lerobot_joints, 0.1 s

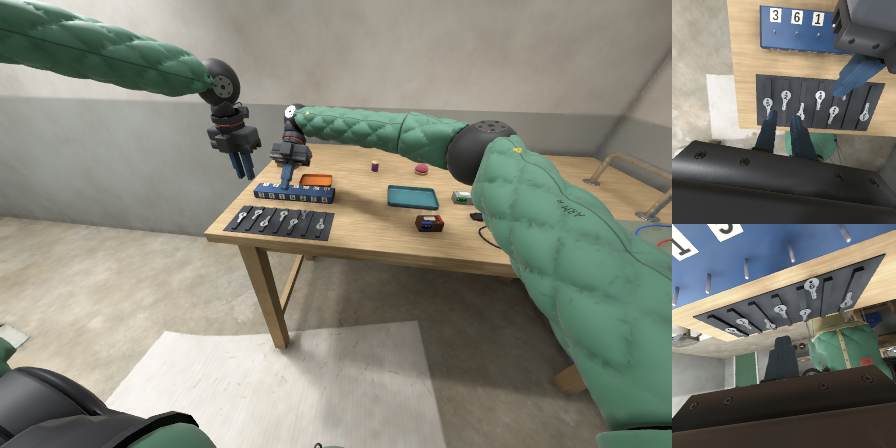R joints 97 -7 -95 63 -38 103 -107, 660 308 88, -71 0 -70, 0 -100 0, 0. L joints -19 126 21 121 117 -69 37, 609 392 139, 6 0 -100, -6 -100 0, 20. Torso joints 450. Camera 126 21 405, 76 19 -62, 24 -97 0
{"right_j1.pos": 97.1, "right_j2.pos": -6.5, "right_j3.pos": -95.5, "right_j4.pos": 62.8, "right_j5.pos": -37.6, "right_j6.pos": 103.2, "right_j7.pos": -107.1, "right_grip.pos": 0, "left_j1.pos": -19.3, "left_j2.pos": 126.2, "left_j3.pos": 21.4, "left_j4.pos": 121.1, "left_j5.pos": 117.2, "left_j6.pos": -69.2, "left_j7.pos": 36.6, "left_grip.pos": 18, "t1.pos": 450.1}

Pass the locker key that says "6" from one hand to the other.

{"right_j1.pos": 97.1, "right_j2.pos": -6.2, "right_j3.pos": -95.5, "right_j4.pos": 63.4, "right_j5.pos": -37.6, "right_j6.pos": 103.0, "right_j7.pos": -107.0, "right_grip.pos": 0, "left_j1.pos": -19.3, "left_j2.pos": 126.2, "left_j3.pos": 21.4, "left_j4.pos": 121.1, "left_j5.pos": 117.2, "left_j6.pos": -69.2, "left_j7.pos": 36.6, "left_grip.pos": 18, "t1.pos": 450.1}
